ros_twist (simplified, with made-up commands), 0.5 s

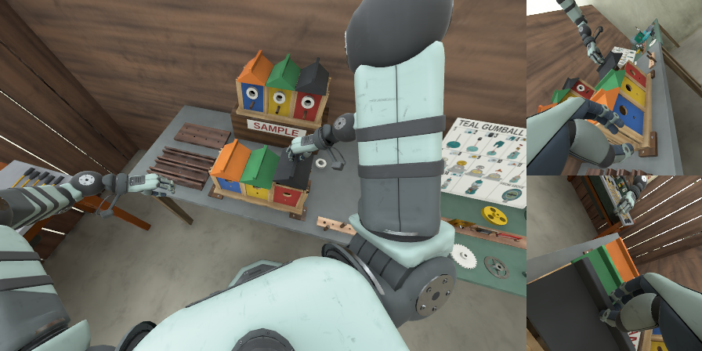R 422 -266 1034, 15 -9 -98, 52 85 0, 7, tips 14 34 105, 18 54 106, 2 53 106, -8 32 49. L 496 195 961, 0 -34 -94, 2 94 -34, 23, tips 12 -22 105, 20 -57 106, 6 -58 106, -9 -34 55. Base. Camera 117 -23 1519, 49 -19 -85, -35 -94 0

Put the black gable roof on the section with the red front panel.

right_twist: {linear: {x: -0.004, y: 0.017, z: -0.045}, angular: {x: -0.01, y: 0.01, z: 0.04}}
right_gripper: {position: 0.000}
right_thumb: {thumb_x: 0.000, thumb_y: 0.000, thumb_z: 0.000}
right_index: {index_x: 0.000, index_y: 0.000, index_z: 0.000}
right_middle: {middle_x: 0.000, middle_y: 0.000, middle_z: 0.000}
right_ring: {ring_x: 0.000, ring_y: 0.000, ring_z: 0.000}
left_twist: {linear: {x: 0.000, y: 0.000, z: 0.000}, angular: {x: 0.00, y: 0.00, z: 0.00}}
left_gripper: {position: 0.024}
left_thumb: {thumb_x: 0.000, thumb_y: 0.000, thumb_z: 0.000}
left_index: {index_x: 0.000, index_y: 0.000, index_z: 0.000}
left_middle: {middle_x: 0.000, middle_y: 0.000, middle_z: 0.000}
left_ring: {ring_x: 0.000, ring_y: 0.000, ring_z: 0.000}
cmd_vel: {linear: {x: 0.000, y: 0.000}, angular: {z: 0.000}}
